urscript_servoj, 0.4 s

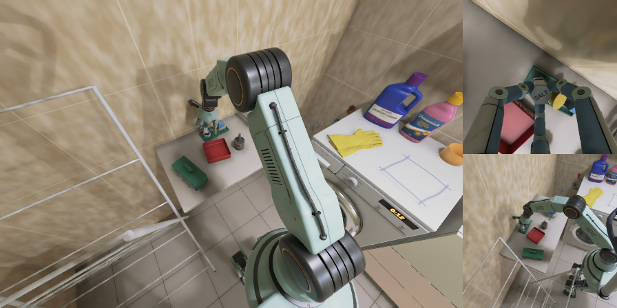R joints 4 40 80 13 37 71, 643 -13 78, 28 11 -95, 12 -99 -7, 27, tips 0 -20 147, 19 11 146, -20 11 146. Torso joints 285. Base. Camera 37 174 667, 52 -29 -80, -49 -87 0
servoj([0.0682, 0.6952, 1.4040, 0.2207, 0.6517, 1.2353])
rq_move(206)
set_thumb([0.000, -0.020, 0.147])
set_index([0.019, 0.011, 0.146])
set_middle([-0.020, 0.011, 0.146])
set_torso([0.285])
set_base([0.000, 0.000, 0.0000])

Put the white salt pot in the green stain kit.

servoj([0.0682, 0.7006, 1.3989, 0.2199, 0.6514, 1.2361])
rq_move(232)
set_thumb([0.000, -0.015, 0.145])
set_index([0.013, 0.007, 0.144])
set_middle([-0.015, 0.008, 0.144])
set_base([0.000, 0.000, -0.0001])
